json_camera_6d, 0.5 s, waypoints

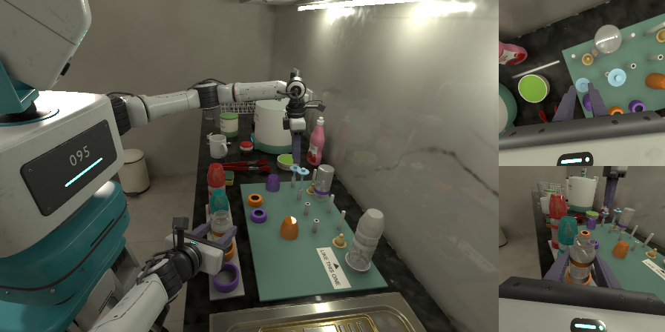R -74 167 672, 31 -12 94, 94 21 -28, 54. L 176 -31 940, 9 86 50, -5 51 -86, 30. Base. Camera 589, 3 -86 -51
{"right": {"position": [-0.074, 0.167, 0.672], "rotation": [0.163, -0.970, -0.182, 0.937, 0.210, -0.279], "gripper": 0.054}, "left": {"position": [0.176, -0.031, 0.940], "rotation": [0.995, -0.057, -0.087, -0.046, 0.510, -0.859], "gripper": 0.030}, "base": [0.000, 0.000, 0.000]}

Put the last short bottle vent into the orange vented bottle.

{"right": {"position": [-0.074, 0.176, 0.675], "rotation": [0.153, -0.972, -0.177, 0.938, 0.199, -0.282], "gripper": 0.044}, "left": {"position": [0.176, -0.021, 0.944], "rotation": [0.995, -0.057, -0.087, -0.046, 0.509, -0.859], "gripper": 0.030}, "base": [0.000, 0.000, 0.000]}
